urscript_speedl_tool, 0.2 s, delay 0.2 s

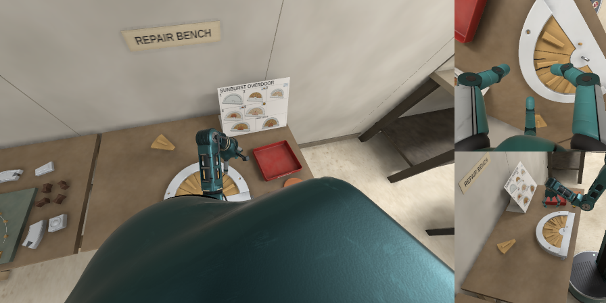R -2 702 347, 0 100 0, -90 0 -44, 80, tips 0 -48 152, 41 24 152, -42 24 152. Base. Head -37 60. Camera 1719, 0 87 49, 100 0 0

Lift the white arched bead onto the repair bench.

speedl(in_tool([0.000, 0.000, 0.000, 0.00, 0.00, 0.00]), a=5)
rq_move(117)
set_thumb([0.000, 0.000, 0.000])
set_index([0.000, 0.000, 0.000])
set_middle([0.000, 0.000, 0.000])
set_base([0.151, 0.004, 0.28])
set_head([0.00, 0.00])
